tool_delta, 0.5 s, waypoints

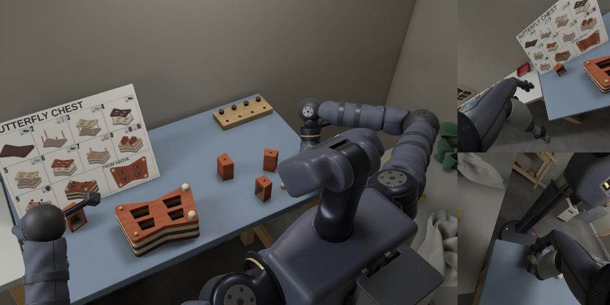R 271 1131 1015, 0 100 0, 10 0 -100, 14, tips 15 32 124, 24 61 126, 7 60 125, -10 40 59, -21 40 54. L -376 895 613, 0 100 0, 66 1 -75, 96, tips 15 13 123, 24 -105 124, 6 -106 126, -10 -40 66, -21 -39 59. Base. Camera 1147, 1 71 71, 100 -1 0

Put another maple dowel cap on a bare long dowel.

R481508444500500510487t501509498i499494498m500496498r499502498l500501498 L500500500t500500500i500500501m500500500r500500499l500500500 B500500500
